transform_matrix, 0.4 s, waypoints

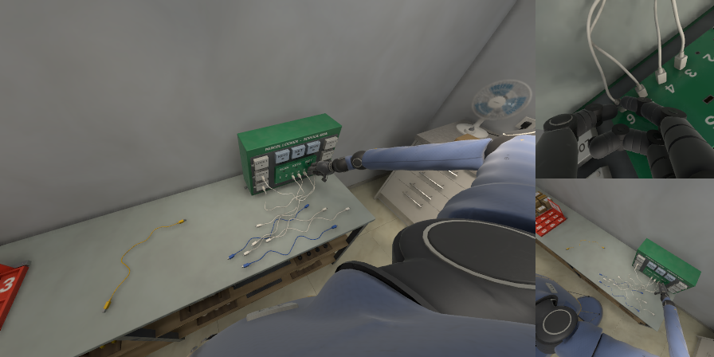R 763 -626 116, 67 13 -73, 41 75 52, 0, tips 0 -22 169, 15 3 171, -15 -25 119. Base. Head -24 47. Camera 127 -43 926, 62 -27 -73, -40 -92 0
matrix: -0.615 0.412 0.672 0.763 0.647 0.751 0.131 -0.626 -0.451 0.516 -0.729 0.116; gripper: 0.000; thumb: 0.000 -0.022 0.169; index: 0.015 0.003 0.171; middle: -0.015 -0.025 0.119
base: 0.000 0.000 0.000
head: -0.412 0.819

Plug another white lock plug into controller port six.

matrix: -0.614 0.412 0.673 0.764 0.647 0.751 0.131 -0.626 -0.451 0.516 -0.728 0.116; thumb: 0.000 -0.003 0.167; index: 0.015 -0.019 0.158
